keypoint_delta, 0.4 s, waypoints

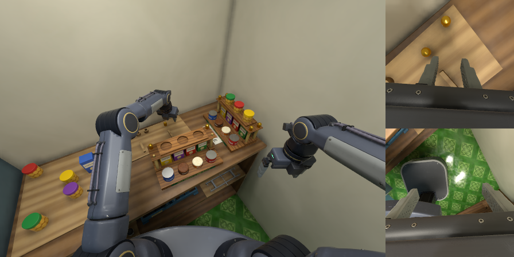R 292 494 253, 0 100 0, 100 0 -1, 110. L -130 636 681, 8 94 34, 97 0 -25, 38. Base. Head 1 46. Camera 726, 0 73 69, 100 0 0

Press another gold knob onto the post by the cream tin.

R500500500 L454528523497498510495498503 B500500500
